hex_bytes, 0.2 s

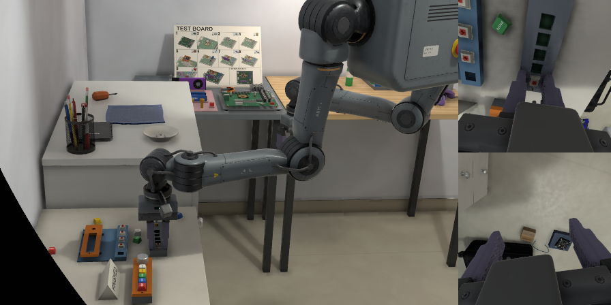R 243 766 1941, 0 100 0, 85 0 52, 94. L -147 809 1383, 0 100 0, 99 0 13, 25. Base. Camera 1641, 1 37 93, 100 -4 0

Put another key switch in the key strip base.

8008008008008008000008017F47E7800800800BCC800800800
